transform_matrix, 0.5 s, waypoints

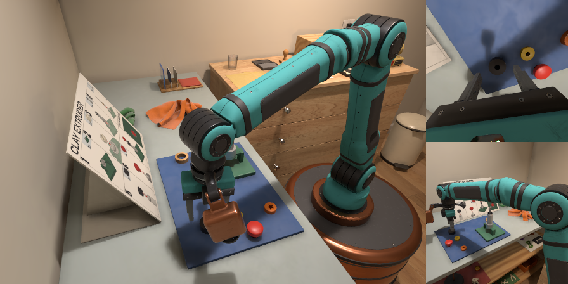R 772 204 65, -1 0 -100, -98 18 1, 69. Camera 909 615 578, -28 -77 -58, -94 34 1
matrix: -0.176 -0.984 -0.006 0.772 -0.984 0.176 -0.001 0.204 0.002 0.005 -1.000 0.065; gripper: 0.069

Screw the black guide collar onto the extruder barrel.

matrix: -0.176 -0.984 -0.005 0.771 -0.984 0.176 -0.001 0.203 0.002 0.005 -1.000 0.023
